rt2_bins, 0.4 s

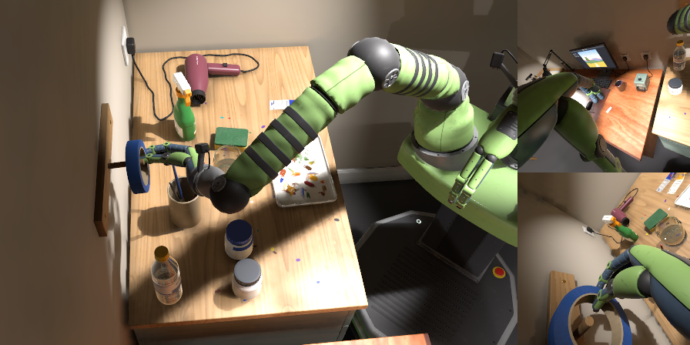R 715 -622 330, 46 -86 -22, -83 -34 -44, 12, tips 16 30 147, 23 57 144, 6 58 144. L 440 -39 512, 0 0 -100, -100 0 0, 118, tips 15 27 141, 23 -110 144, 6 -110 144. Camera 1170 8 1329, -48 -34 -81, -63 78 4

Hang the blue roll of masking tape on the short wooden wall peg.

0 139 116 116 128 128 128 255 128 128 128 128 128 128 128 128 128 128 128 128 128 128 128 0 128 128 128 128 128 128 128 128 128
